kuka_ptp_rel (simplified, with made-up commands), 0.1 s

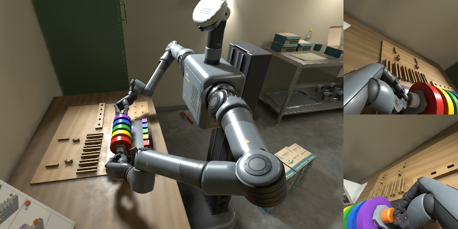R joints -7 91 -35 131 24 7 125, 443 -163 79, -2 94 -33, 96 -8 -27, 0, tips 15 35 124, 23 43 122, 6 50 124, -13 40 62. L joints 28 92 -51 130 136 -9 27, 462 131 80, -13 -93 -34, -97 4 26, 0, tips 15 -38 124, 23 -45 121, 6 -50 124, -13 -41 61. Torso joints 635. Base. Camera 394 718 673, -20 -80 -56, -97 23 2

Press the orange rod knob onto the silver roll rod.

R: PTP_REL {A1 -0.34, A2 0.02, A3 0.29, A4 0.08, A5 0.02, A6 0.04, A7 -0.09}
R: SET_thumb({thumb_x -0.5, thumb_y -1.0, thumb_z -0.3})
L: PTP_REL {A1 0.01, A2 0.09, A3 -0.04, A4 0.16, A5 -0.15, A6 0.12, A7 0.13}
L: SET_index({index_x 0.4, index_y -1.3, index_z 0.5})
